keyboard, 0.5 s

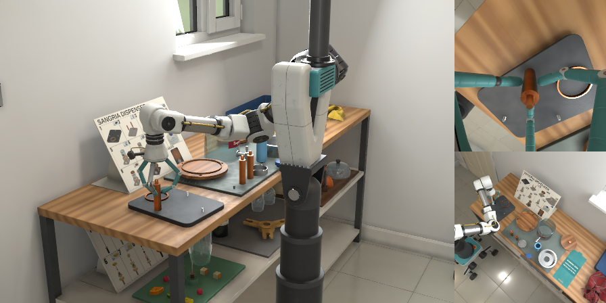R -239 792 1826, 0 100 0, 15 0 99, 28, tips 0 -21 166, 18 10 166, -17 10 167. Base. Camera 846, 0 32 95, 100 1 0

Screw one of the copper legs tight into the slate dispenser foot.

> q17 z6
